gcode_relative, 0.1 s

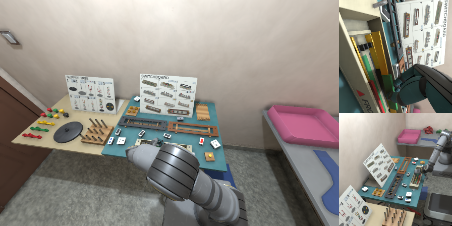R 306 258 46, 5 -56 -83, 100 1 5, 1, tips 13 32 105, 18 46 106, 3 46 105. Base. Head 8 48. Camera 17 171 688, 66 9 -74, 14 -99 0

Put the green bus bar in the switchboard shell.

G91 G1 X0.6 Y0.3 Z-5.1 A-1.4 B-0.3 C0.6 S0.0
